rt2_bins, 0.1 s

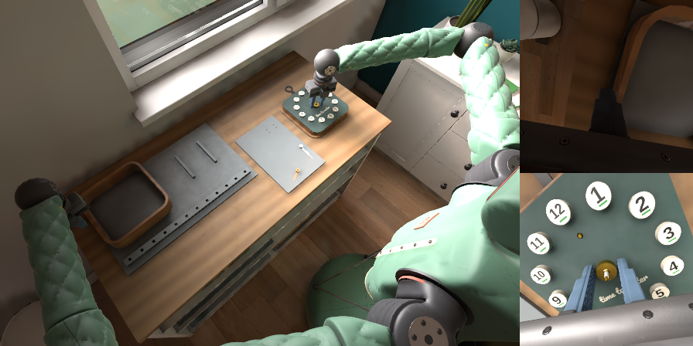R 699 -321 40, 0 0 -100, -44 -90 0, 30. L 894 603 91, 0 0 -100, -3 -100 0, 0. Base. Camera 303 452 968, 32 -36 -88, -73 -69 1

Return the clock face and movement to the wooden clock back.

0 128 128 128 128 128 128 167 128 128 128 128 128 128 255 128 128 128
